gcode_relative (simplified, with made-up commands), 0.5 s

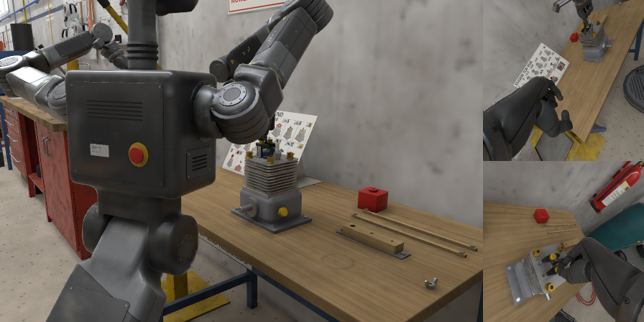R 398 -112 1013, 0 0 -100, 21 -98 0, 0, tips 15 42 124, 17 52 126, 6 44 72, -10 41 64, -21 39 58. L 412 362 1114, 0 0 -100, -50 87 0, 12, tips 17 -28 106, 17 -67 108, 6 -43 74, -10 -40 66, -21 -39 59. Base. Camera -688 -572 1233, 87 42 -24, 44 -90 -1

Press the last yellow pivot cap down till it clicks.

T1 G91 G1 X-1.5 Y-0.2 Z-9.6
T1 M100 (thumb) 0.5 7.0 -2.1
T1 M100 (index) 1.0 -6.8 -3.0
T1 M100 (middle) 0.0 0.1 -5.5
T1 M100 (ring) 0.1 -0.1 -4.0
T1 M100 (little) -0.4 1.0 -2.4
T2 G91 G1 X-1.6 Y0.1 Z0.6 A0.0 B0.0 C0.0 S12.3
